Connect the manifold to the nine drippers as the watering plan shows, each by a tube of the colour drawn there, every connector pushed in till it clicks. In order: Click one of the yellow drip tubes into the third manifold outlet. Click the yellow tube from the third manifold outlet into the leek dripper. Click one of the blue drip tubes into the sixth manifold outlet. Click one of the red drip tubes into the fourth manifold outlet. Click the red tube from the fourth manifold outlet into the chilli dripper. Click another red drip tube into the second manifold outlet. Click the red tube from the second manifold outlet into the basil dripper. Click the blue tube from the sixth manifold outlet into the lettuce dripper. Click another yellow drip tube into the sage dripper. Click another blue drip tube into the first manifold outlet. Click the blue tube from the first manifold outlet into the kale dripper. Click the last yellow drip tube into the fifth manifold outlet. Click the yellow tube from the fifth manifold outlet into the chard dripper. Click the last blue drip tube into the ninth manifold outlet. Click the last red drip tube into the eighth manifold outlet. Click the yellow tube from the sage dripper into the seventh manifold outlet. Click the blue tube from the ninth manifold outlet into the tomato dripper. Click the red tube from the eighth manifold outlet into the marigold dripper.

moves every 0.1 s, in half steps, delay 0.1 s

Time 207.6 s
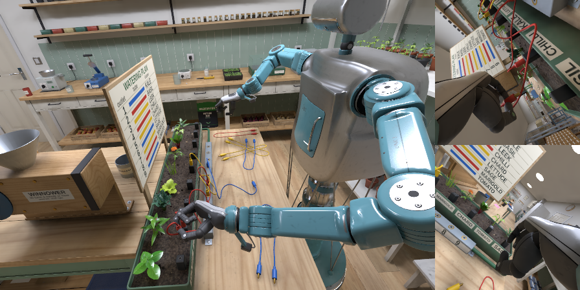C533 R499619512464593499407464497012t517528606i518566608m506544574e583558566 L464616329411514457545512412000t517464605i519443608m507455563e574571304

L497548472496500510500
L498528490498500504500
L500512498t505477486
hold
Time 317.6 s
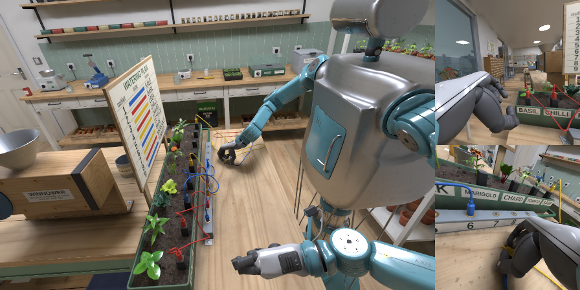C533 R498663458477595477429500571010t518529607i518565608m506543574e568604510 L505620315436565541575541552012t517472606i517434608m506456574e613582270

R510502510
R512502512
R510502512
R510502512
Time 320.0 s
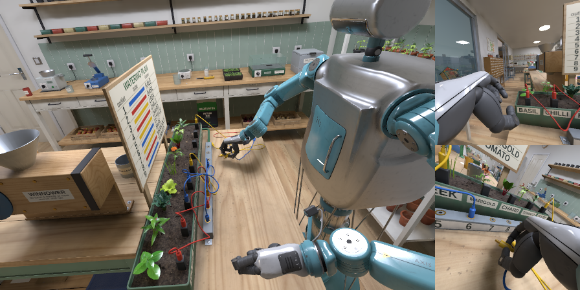C533 R501653460473596489419484557000t518535606i519557608m506544564e569599515 L505620315436565541575541552012t517472606i517434608m506456574e613582270

R499454470549452521500
R497462464549452521500e480490495
R493468460547452521500
R491476458547452519500
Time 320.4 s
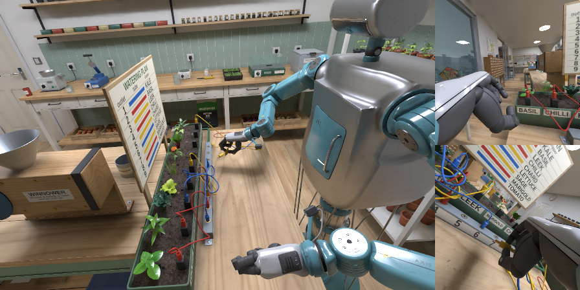C533 R500643455458590511411457515000t517535606i519557608m506544563e566597514 L505620315436565541575541552012t517472606i517434608m506456574e613582270

R491482458549452519500
R489488458549450521500
R487496458547450521500
R483502458547452521500e478486495
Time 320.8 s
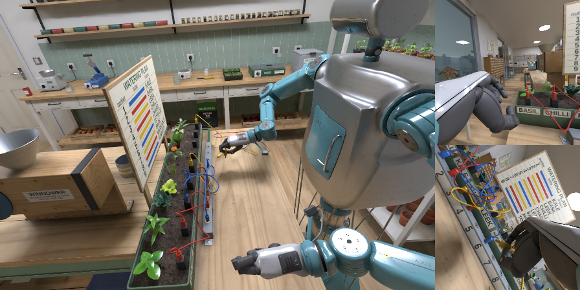C533 R497638446439576523422448466000t517535606i519557608m506545563e563596513 L505620315436565541575541552012t517472606i517434608m506456574e613582270

R481506457547452521500e474482493
R477508459547452519500
R475512461547452519500
R469516463547450519500
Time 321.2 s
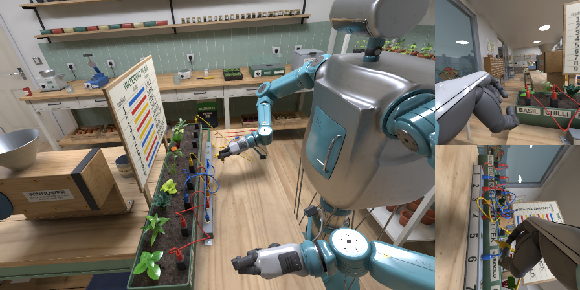C533 R492638437420556522450458425000t517535606i519557608m506545563e558593512 L505620315436565541575541552012t517472606i517434608m506456574e613582270

R463520467547450519500
R459522473545454519500
R455522479542458517500e467478481
R454520487532468513500e471480481
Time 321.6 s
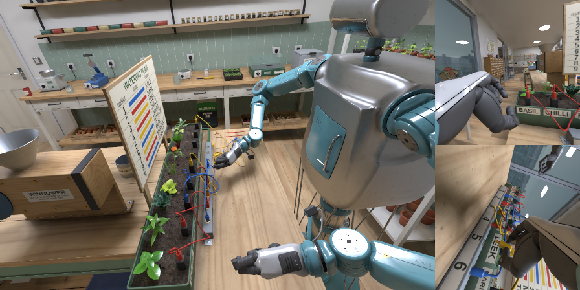C533 R484641429407537507486484402000t517535606i519557608m506545563e552589509 L505620315436565541575541552012t517472606i517434608m506456574e613582270

R458514493520480509500
R472510497510490502500
R488504498
hold
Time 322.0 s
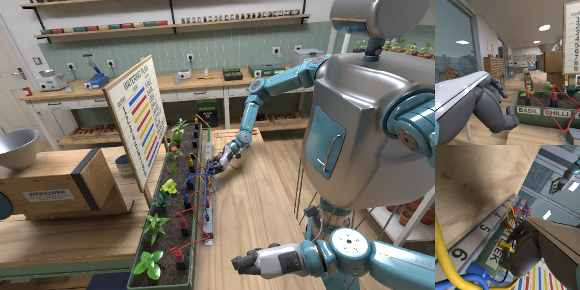C533 R476644427405530497504501400000t517535606i519557608m506545563e548587505 L505620315436565541575541552012t517472606i517434608m506456574e613582271

hold
hold
hold
R500506500496500504500
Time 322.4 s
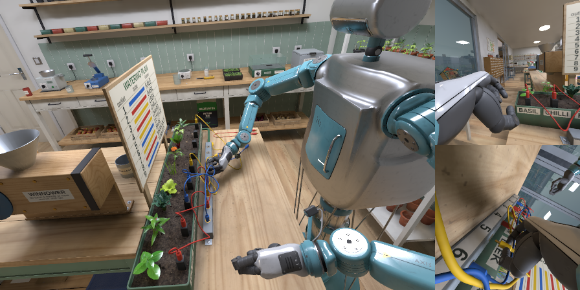C533 R475645427405531497504501400000t517535606i519557608m506545563e548587505 L505620315436565541575541552012t517472606i517434608m506456574e613582271

R500510498494500506500
R502510498
R502508500498500502500
R500510500
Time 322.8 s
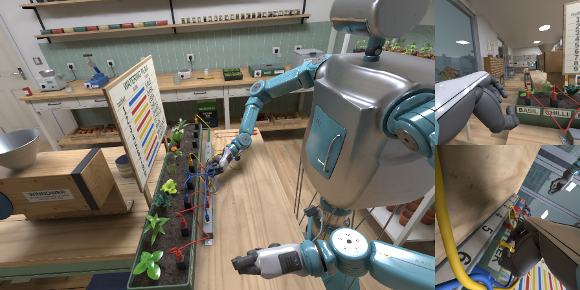C533 R475646427404528496504498400000t517535606i519557608m506545563e549590505 L505620315436565541575541552012t517472606i517434608m506456574e613582271

R500512500
R502514500500500498500
R504516502
R504518504502500498500
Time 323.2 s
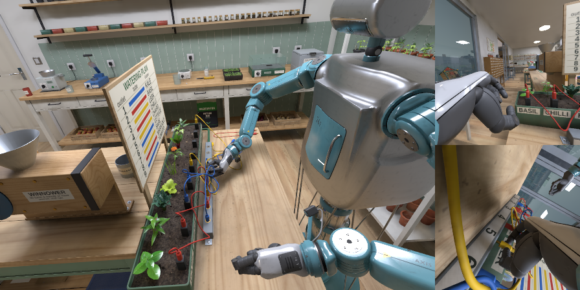C533 R476648427404528496504498400000t516535606i519557608m506545563e549591504 L505620315436565541575541552012t517472606i517434608m506456574e613582271

R504520504502500496500
hold
hold
R502508504502500500500
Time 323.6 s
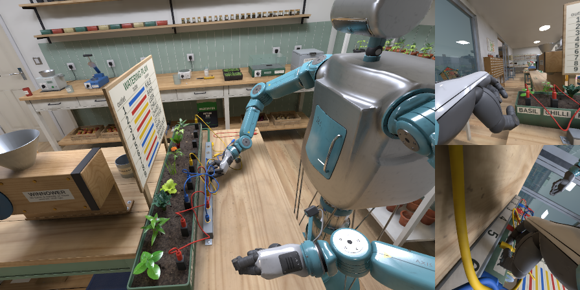C533 R476649426404529496503498400000t515536606i519557608m506545563e549592504 L505620315436565541575541552012t517472606i517434608m506456574e614582271

R500500504
R500500504500500500500
hold
hold
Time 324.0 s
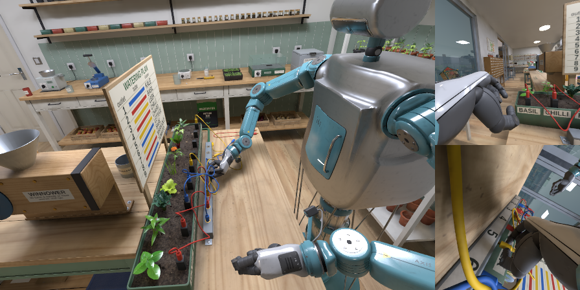C533 R476649427404529496504498400000t516536606i519557608m506545563e549592504 L505620315436565541575541552012t517472606i517434608m506456574e613582271

Rt505520488i504480487
Rt501507497i501492497
R500502502t500499500i500500501
Ri500501500
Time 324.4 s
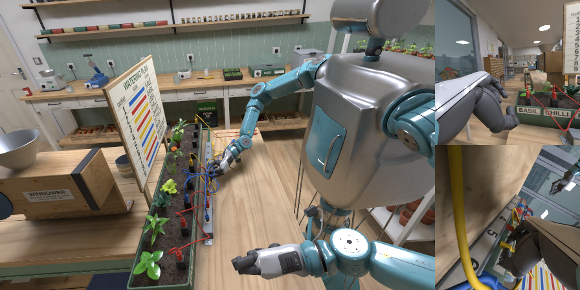C533 R476649427404528496504498400001t516535606i518557609m506545563e550592504 L505620315436565541575541552012t517472606i517434608m506456574e613582270

Rt500499499i500501499
Rt500498500i500501499
Rt500497500i500501499
Rt500498500
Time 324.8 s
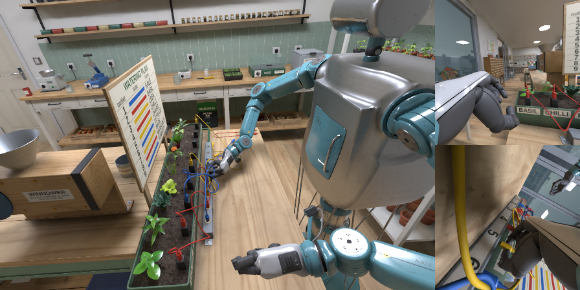C533 R476649427404529496503498400004t516533606i518560609m506545563e550592504 L505620315436565541575541552012t517472606i517434608m506456574e613582271

R500498500500500502500t500497499i500502499
R500492498500500506500t501498500i500504500m500499505
R502486498502500508500m500500506
R504482498502500510500t501500501m500500506
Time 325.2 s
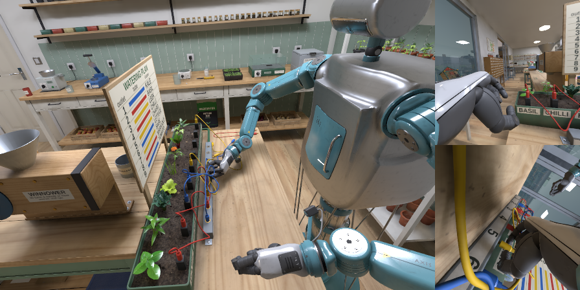C533 R476648427404527496503498400008t516530606i518562608m506544565e550592504 L505620315436565541575541552012t517472606i517434608m506456574e613582271

R504482498502500510500m500500506
R504490498502498506500
Rt501500500m500500503
hold
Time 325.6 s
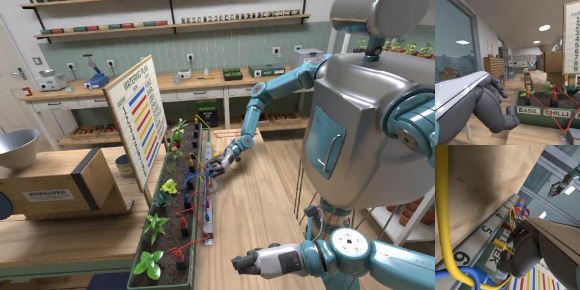C533 R477645426402521496504500400009t517529607i518564608m506544573e550592505 L505620315436565541575541552012t517472606i517434608m506456574e613582271

hold
R498500500t500505500i500494500m500500501
R498500502
Ri500494500
Rt500502500i501494500
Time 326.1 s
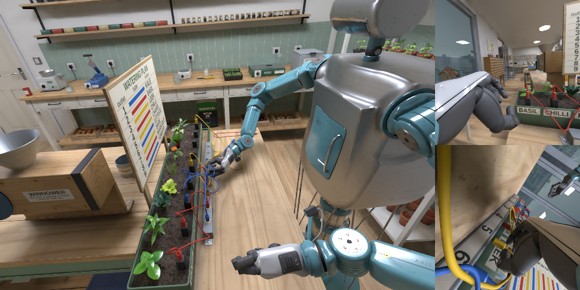C533 R477645426402521496504500400004t517533607i518560609m506544574e550591505 L505620315436565541575541552012t517472606i517434608m506456574e613582271

Ri501494500
Rt500502500i501494499
Rt500498499i500499499
Rt501505496i501494495m500500498
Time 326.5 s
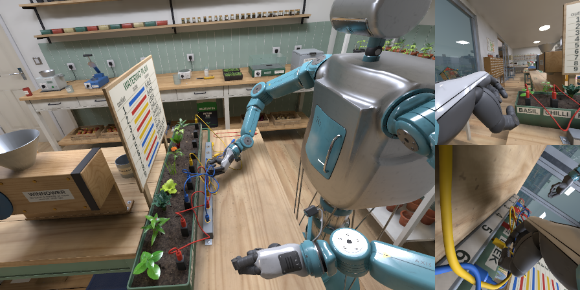C533 R476645427402521496504500400000t517535607i519554609m506544574e550591505 L505620315436565541575541552012t517472606i517434608m506456574e613582271

Rt502512492i503488491m500500497
Rt502517490i503485489m500500497
Rt502516491i503484489m500500497
R502504500500500500500m500500497
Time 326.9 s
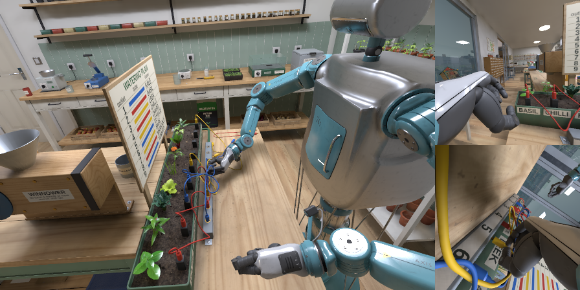C533 R476645427402520496504500400000t517536605i519552607m507544572e550591505 L505620315436565541575541552012t517472606i517434608m506456574e613582271

R502504500t502516491i503484489m500500497
Ri503483488m500500497
hold
Rt503517490m500500497
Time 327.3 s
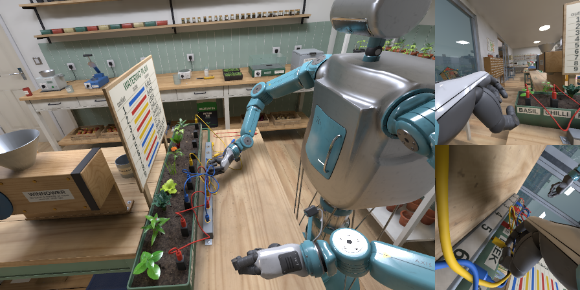C533 R476644427402520496504500400000t517537605i519552608m507544567e550591505 L505620315436565541575541552012t517472606i517434608m506456574e613582271

hold
R502508500t503520487i504480484m500500497
R504516502t503521486i505479483
R506522502m500501498
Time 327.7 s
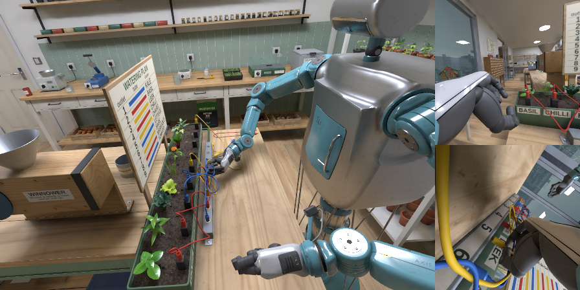C533 R476644427402520496504500400000t517537606i519552608m507544565e550592505 L505620315436565541575541552012t517472606i517434608m506456574e613582271

R508530504e498508494
R510534504t504522486
R510540504
R510536504
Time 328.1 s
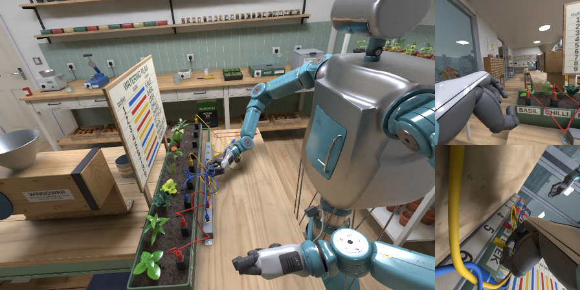C533 R476646427402519496504499400000t516537606i519553609m507545563e550592504 L505620315436565541575541552012t517472606i517434608m506456574e613582270

hold
hold
hold
R508530504
R504520502
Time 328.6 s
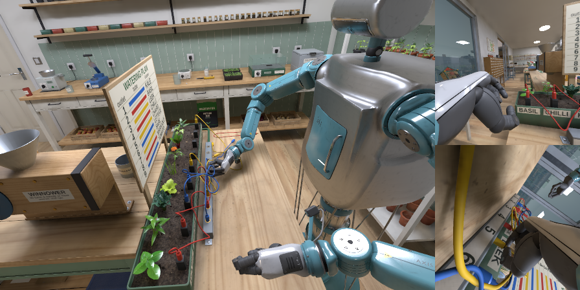C533 R476646427402518496504499400000t516538606i519553610m507545563e550593504 L506620315436564541575541552012t517472606i517434608m506456574e613582270

R502510500
R500500498
R498496498
hold
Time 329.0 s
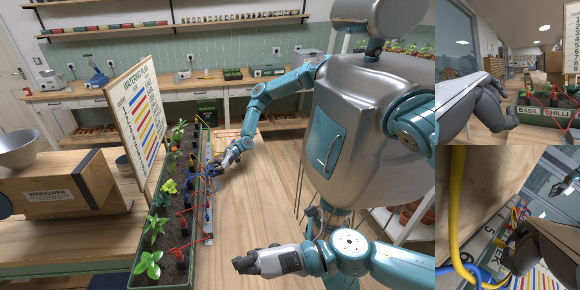C533 R476646427402520496504500400000t516538606i519553609m507545563e550592504 L505620315436565541575541552012t517472606i517434608m506456574e613582270

Rt504520487i505479483
Rt503517490i504483487m500501499
Rt502513493i503486490m500501498
Rt502511493i503488491m500500499
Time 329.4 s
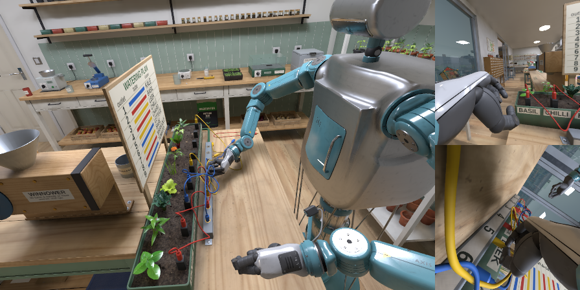C533 R476646427402520496504500400000t517537606i519552609m507545562e550592504 L505620315436565541575541552012t517472606i517434608m506456574e613582270

Rt501506496i501496495m500499505
Rt500499499i499506498m500499507
Rt500496501i499509500m500499507
R500500498t500495501i499509501
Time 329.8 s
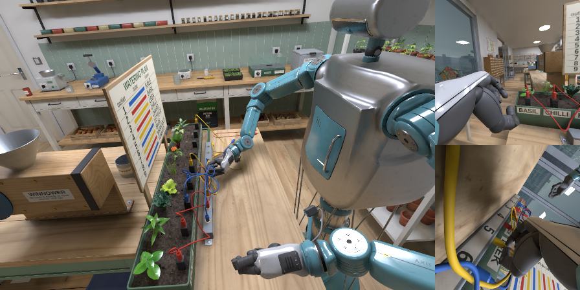C533 R476646427402520496504500400000t518536606i519555607m507544567e550592504 L505620315436565541575541552012t517472606i517434608m506456574e613582270

Ri499505501m500500503
Rt500499500i500501500
Rm499500504
R510500502t500495500i500504499m499499504
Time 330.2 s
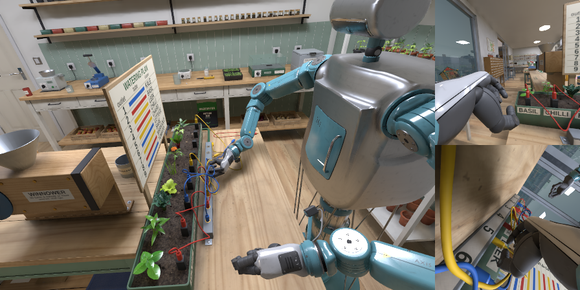C533 R476646426402520496504500400005t517532607i518562608m507544571e550592504 L505620315436565541575541552012t517472606i517434608m506456574e613582270

R526496503t500495500m500500502
R542490505m500500501
R550484507t500499500
R552470513492506496500e519484531
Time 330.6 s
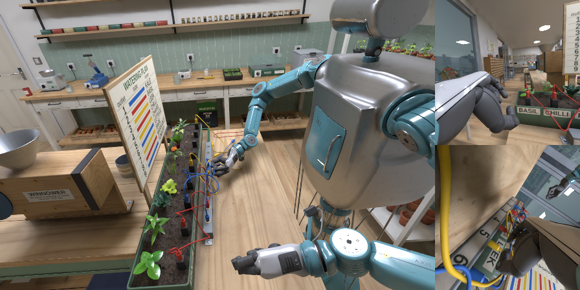C533 R482644427402521496504500400012t517528606i518566607m506544574e552592507 L505620315436565541575541552012t517472606i517434608m506456574e613582270

R545452523480518487500
R535442537469528479500
R525444551459536473500
R516450558453540469500
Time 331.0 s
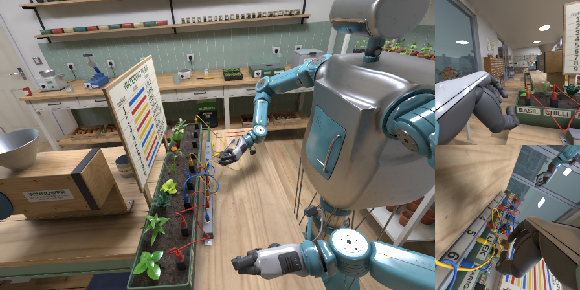C533 R492633435407535508484479403012t517528606i518566607m506544574e559586517 L505620315436565541575541552012t517472606i517434608m506456574e613582270

R508458560453542469500
R506464560453544469500
R504468562451544467500e523468527
R504470564451542467500
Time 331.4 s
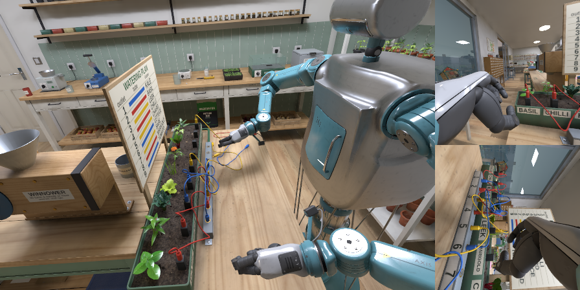C533 R494627447420558518452459422012t517528606i518566607m506544574e565583522 L505620315436565541575541552012t517472606i517434608m506456574e613582270

R504474568453542469500
R506476572453542469500
R510478576453542469500
R512482578455540469500
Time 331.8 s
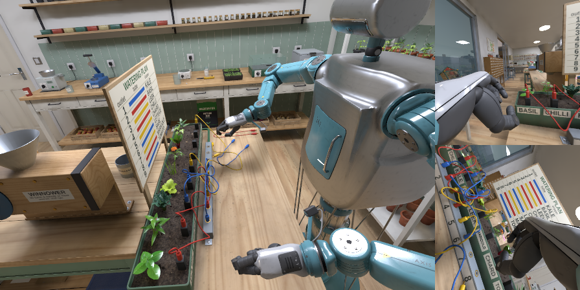C533 R496622462443581514422452459012t517528606i518566607m506544574e572575529 L505620315436565541575541552012t517472606i517434608m506456574e613582270

R510486576459536471500
R506490568467530477500
R504496554476520485500
R503500534486512492500
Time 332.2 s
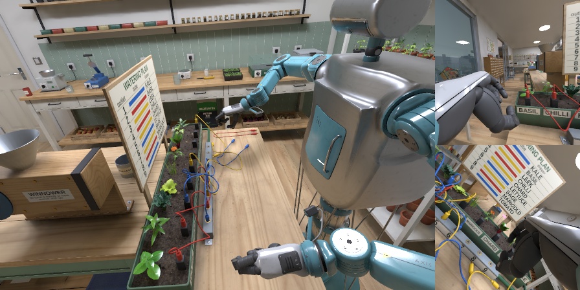C533 R499620477461592501408461493012t517528606i518566607m506544574e583565534 L505620315436565541575541552012t517472606i517434608m506456574e613582270

R502502516
hold
hold
hold
B500495500
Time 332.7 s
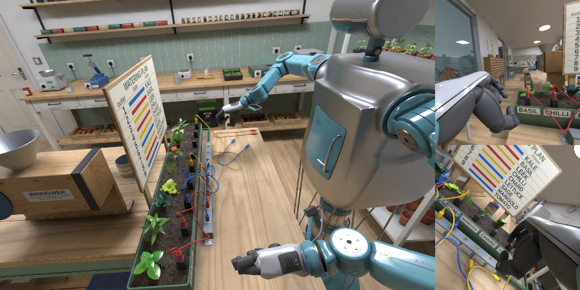C533 R500620480463593499407463497012t517528606i518566607m506544574e586563535 L505620315436565541575541552012t517472606i517434608m506456574e613582270

B500483501
B499468502
B499456502
R502502506 B499452502
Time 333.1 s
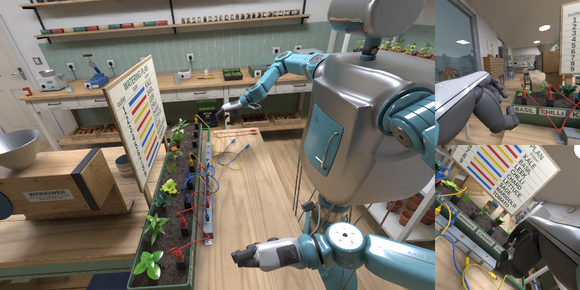C533 R499620486463593499407463497012t517528606i518566607m506544574e585563542 L505621321436564541575541552012t517472606i517434608m506456574e614582278

B499457502
B500470501
B500487500
hold
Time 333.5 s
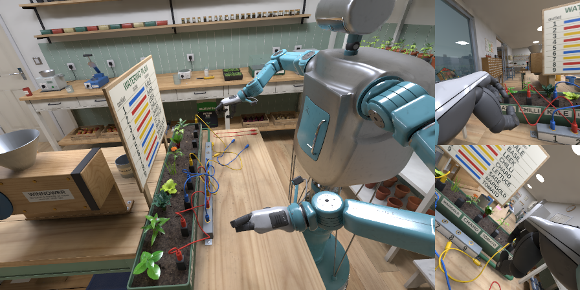C533 R499620505463593498407463497012t517528606i518566607m506544574e584563560 L506620341435565540574541553012t517472606i517434608m506456574e614582296

hold
hold
hold
hold
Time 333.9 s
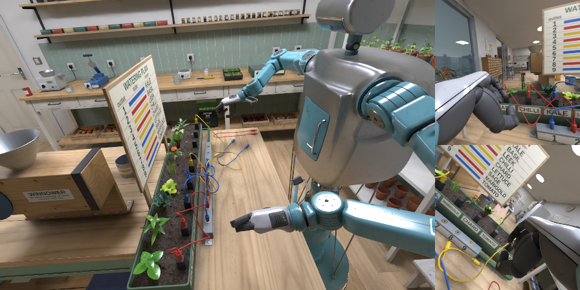C533 R499620504463593499407463496012t517528606i518566607m506544574e585563561 L506620340435565541574541553012t517472606i517434608m506456574e614582296

hold
hold
hold
Ri500500501
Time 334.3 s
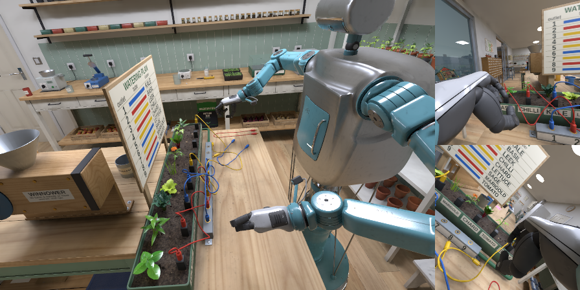C533 R499620505463593499407463496012t517528606i518566607m506544574e585563561 L505620340435565541574541553012t517472606i517434608m506456574e614582296

Rt500498503i498503505
Rt500489513i497514515
Rt502474517i497529516
Rt501466512i500532509
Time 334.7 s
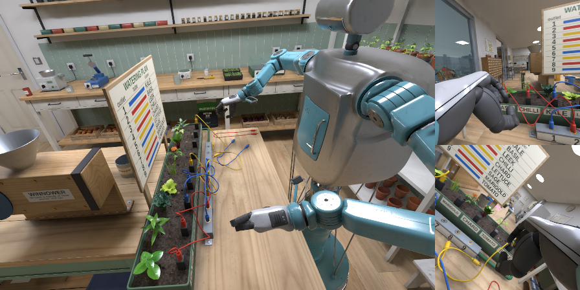C533 R499620505463593499407463496018t518524612i516572615m506544574e585563561 L505620340435565541574541553012t517472606i517434608m506456574e614582296

Rt498473504i501520502
Rt497486500i501510499
Rt497494499
hold
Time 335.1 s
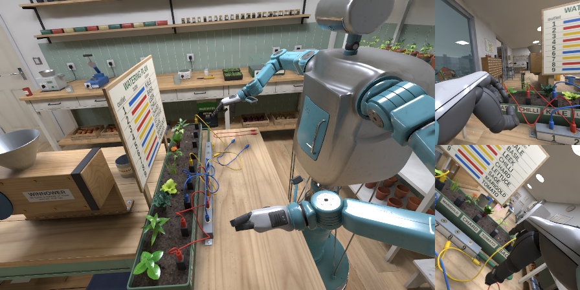C533 R499620505463593499407463496069t517490624i515604624m506544574e584563561 L505620340435565541574541553012t517472606i517434608m506456574e614582296

hold
R484502495t500502501i500492502
R468508487504496500500t500508502i500487502
R463522467512482498500t500513501i500484501
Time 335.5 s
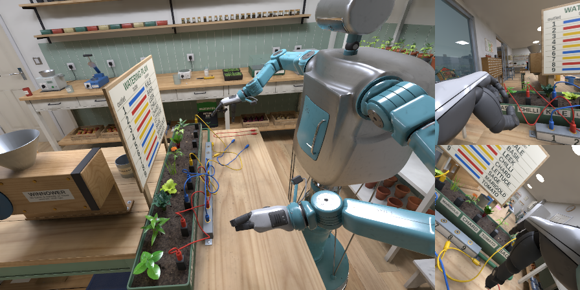C533 R498620505463593499407463496070t515488623i515603624m506544574e583564560 L506620340435565541574541553012t517472606i517434608m506456574e614582296

R466536447522468497500t500513501i500489500
R470548437530456497500t500508499i500490499
R476556435534450497500t500507499i500489500
R482562439536448495500t500510500i500488500
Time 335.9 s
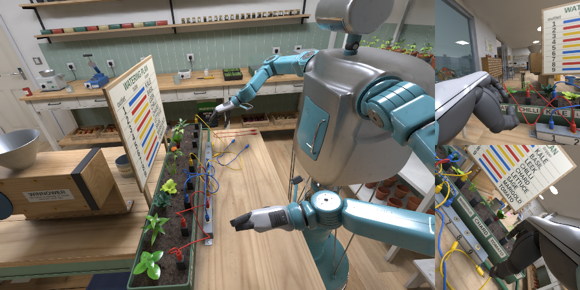C533 R490627495465593505410468472047t515503625i515586625m506544574e572570556 L505620340435565541574541553012t517472606i517434608m506456574e614582296

R488566446538448495500t500511500i500488500
R492570454534452497500t500511500i500488500e447512466
R493570466528460497500t500510500i500488500e455512468
R495558480518474497500t500509500i500495500
